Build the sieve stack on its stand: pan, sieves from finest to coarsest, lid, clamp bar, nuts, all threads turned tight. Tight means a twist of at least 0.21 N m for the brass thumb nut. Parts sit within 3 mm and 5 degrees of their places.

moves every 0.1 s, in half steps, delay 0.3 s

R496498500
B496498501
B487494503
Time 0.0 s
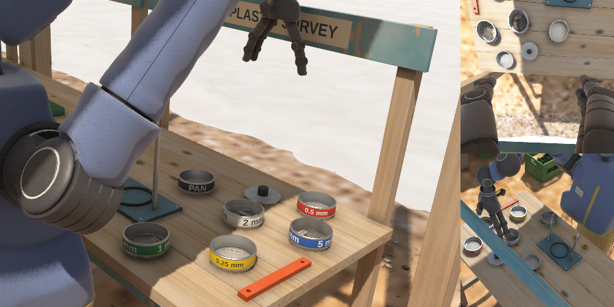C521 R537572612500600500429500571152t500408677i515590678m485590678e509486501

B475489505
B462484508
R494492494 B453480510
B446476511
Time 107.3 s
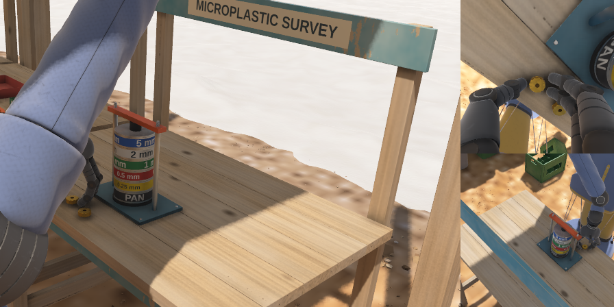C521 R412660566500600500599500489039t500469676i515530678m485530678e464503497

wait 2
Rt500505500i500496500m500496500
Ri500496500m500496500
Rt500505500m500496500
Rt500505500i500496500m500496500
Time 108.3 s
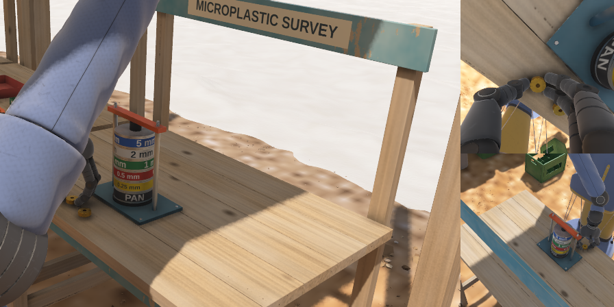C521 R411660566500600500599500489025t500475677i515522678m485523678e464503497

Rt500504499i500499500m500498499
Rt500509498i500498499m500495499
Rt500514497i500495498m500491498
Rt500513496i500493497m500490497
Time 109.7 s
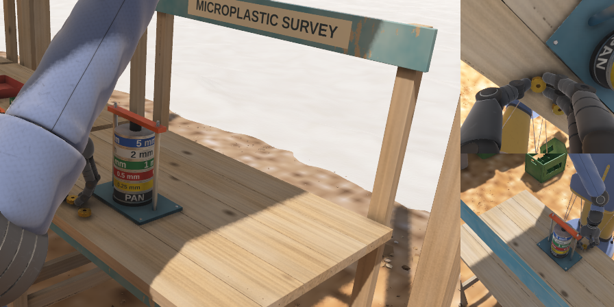C521 R412660566500600500599500489020t500477676i515519677m485522678e464502496

R497418502500498500500
R498406501e496456452
R502398503500496500500e490454446
R504394507500492500500
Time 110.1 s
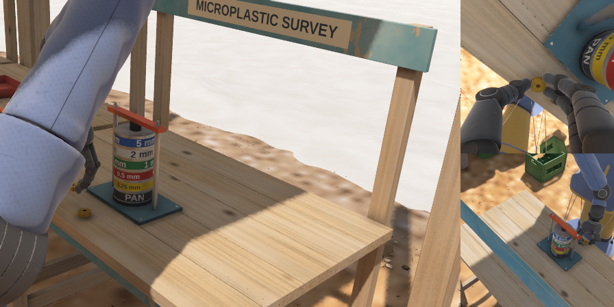C521 R412647566500600500599500489020t500477676i515519677m485522678e464495488

R509396510499486498500
R514398514499482498500
R520404523499478498500
R528410527498474501500
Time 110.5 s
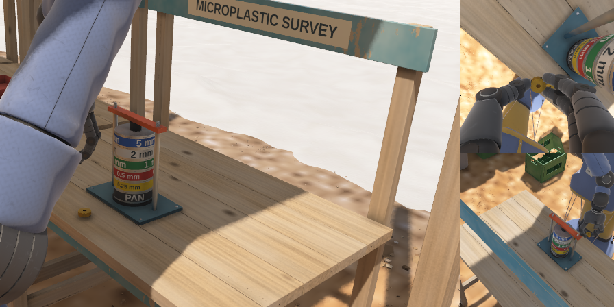C521 R412628566500600501600500492020t500477676i515519677m485522678e462487479

R535422534498468501500
R543434539500466500500
R545448542501466497500
R547460541501468497500e494502509
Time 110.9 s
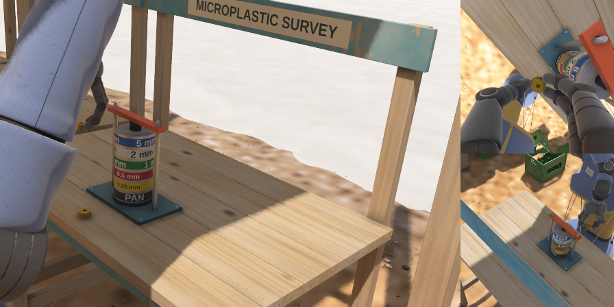C521 R418606571500600500599500511020t500477676i515519677m485522678e457478468

R543474539500472500500
R538484535500476500500
R532492529501482497500i500493498m500489497
R522498522501486497500
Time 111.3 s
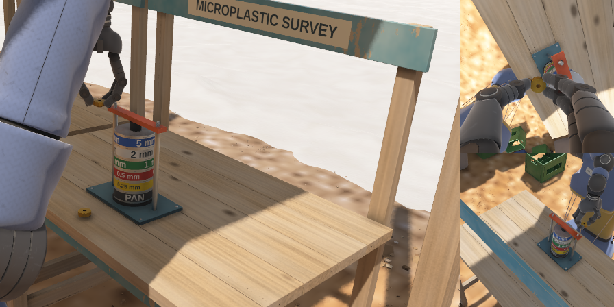C521 R428596580500600500594500534020t500477676i515519677m485522678e455478468

R514502514500492500500
R508504509500496500500
R502500503502498499500
hold
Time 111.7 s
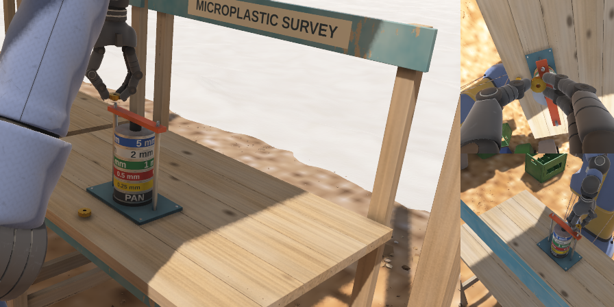C521 R435595585500600500589500546020t500477676i515519677m485522678e452479471

hold
hold
hold
hold
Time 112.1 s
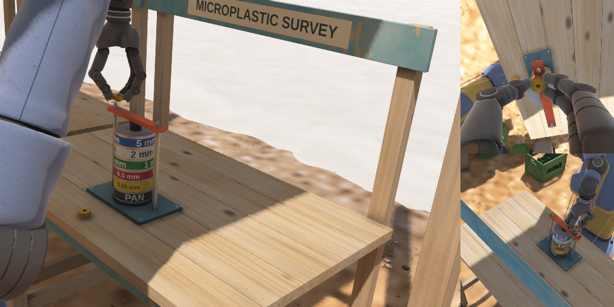C521 R436595586500600500588499547020t500477676i515519677m485522678e452479471

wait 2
R497500502500498500500
R495500503500494500500
R493502504500490500500
R494502506500486500500
R494502509500482500500
R491502511500478500500
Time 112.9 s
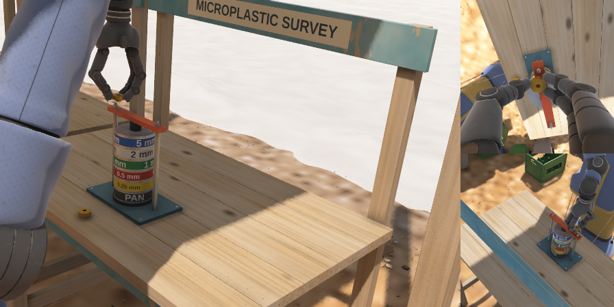C521 R436595586500600500587500549020t500477676i515519677m485522678e452479471

R489504512500474500500t500510497m500488496
R491504511500474500500
R492504510500478500500
R493502507500484500500
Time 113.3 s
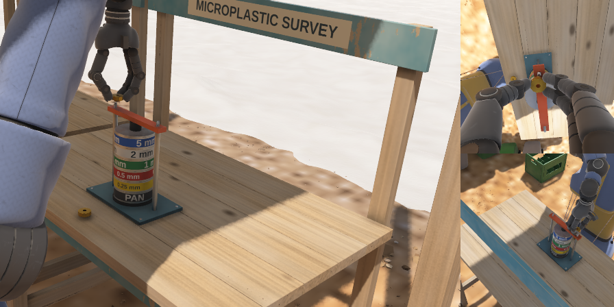C521 R435596588500600500580500560020t500477676i515519677m485522678e450479472

R493500504500490500500
R497500502502494499500
hold
R497498499
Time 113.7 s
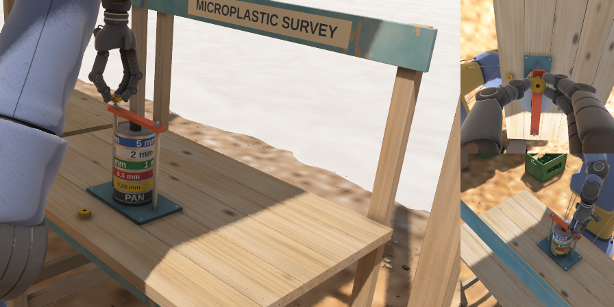C521 R434597591500600500570500572020t500477677i515519677m485521678e447480474

hold
hold
hold
R497502499
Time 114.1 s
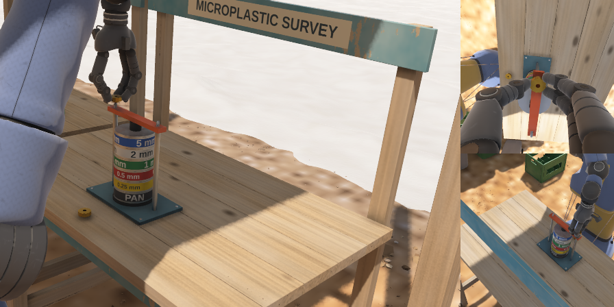C521 R433597591500600501568499573020t500477677i515519677m485521678e446479474

R497506499
R497510499
R496510501
R496510501
R497508499
hold
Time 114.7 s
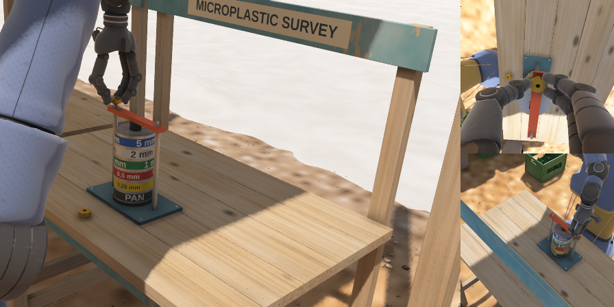C521 R433599591500600501568499573020t500477677i515519677m485521678e447480475

R497502499
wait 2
R497502499500528500500
R497502502500558500500
R497502502498588501500
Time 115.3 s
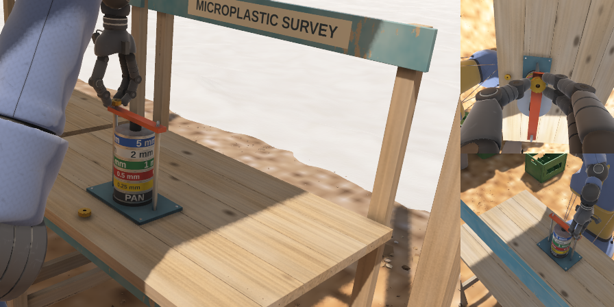C521 R433600591500600501568499573020t500477677i515518677m485521678e447480475

R497502502500608500500
R495502503500616500500
R495502503500618500500
R496502505500618500500
